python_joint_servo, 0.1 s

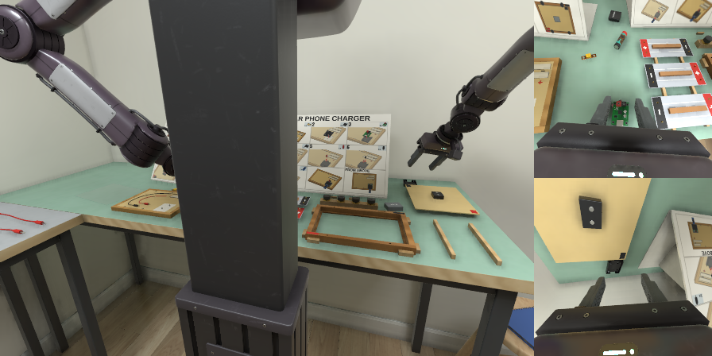R joints 35 52 -60 63 -31 3 -109, 591 -349 102, 51 32 -80, -27 94 20, 64. L joints -33 57 -56 110 41 -19 -141, 229 233 63, 65 -10 -76, -16 -99 0, 42. Torso joints 945. Base. Camera -400 -141 356, 90 32 -31, 32 -95 -4
right.servo_j([0.619, 0.905, -1.044, 1.104, -0.535, 0.055, -1.906])
right.gripper.move(0.064)
left.servo_j([-0.569, 0.999, -0.972, 1.916, 0.715, -0.335, -2.461])
left.gripper.move(0.042)
torso.move(0.945)
base.move(0.000, 0.000, 0.000)

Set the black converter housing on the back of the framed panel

right.servo_j([0.661, 0.759, -1.060, 0.997, -0.457, -0.182, -1.849])
left.servo_j([-0.569, 1.000, -0.972, 1.915, 0.713, -0.333, -2.459])
